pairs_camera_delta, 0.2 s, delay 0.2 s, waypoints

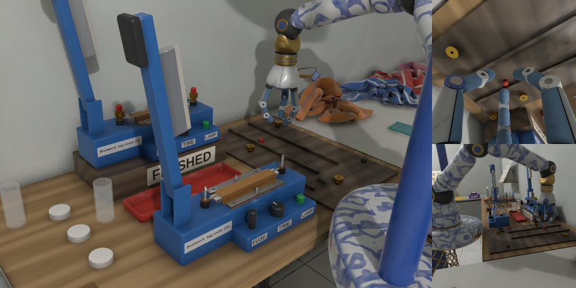R 175 -74 1202, -4 91 41, -33 38 -87, 33, tips 0 -25 147, 21 12 147, -22 12 147. Base. Camera 528, 3 -90 -43

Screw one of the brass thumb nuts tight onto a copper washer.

position x=+11 y=-27 z=+91 rotation rx=+0.6 ry=+0.1 rz=+0.0 grip=-1 thumb thumb_x=+0 thumb_y=+1 thumb_z=+0 index index_x=+0 index_y=+0 index_z=+0 middle middle_x=+0 middle_y=+0 middle_z=+0 | base forward=+0 left=+0 turn_left=+0.0
